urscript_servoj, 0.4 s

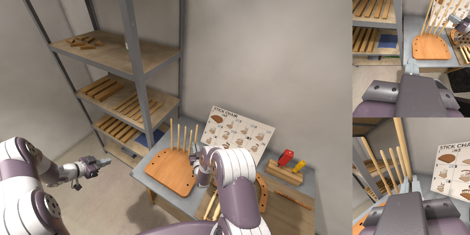R joints 7 59 68 52 0 -89 0, 563 -252 1006, 99 -12 0, -12 -99 0, 10. L joints 28 43 29 91 -93 -54 19, 511 224 1074, 50 -65 -57, -81 -59 -3, 0. Torso joints 896. Base. Camera 24 -17 1777, 71 -16 -69, -22 -98 0
servoj([0.1283, 1.0351, 1.1862, 0.9007, -0.0051, -1.5553, -0.0005]) # right
rq_move(229) # right
servoj([0.4901, 0.7516, 0.4994, 1.5938, -1.6207, -0.9445, 0.3239]) # left
rq_move(255) # left
set_torso([0.896])
set_base([0.000, 0.000, 0.0000])

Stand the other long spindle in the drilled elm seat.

servoj([0.1273, 1.1054, 1.1610, 0.8533, -0.0041, -1.5534, -0.0006]) # right
rq_move(255) # right
rq_move(254) # left
set_base([0.000, 0.000, -0.0002])
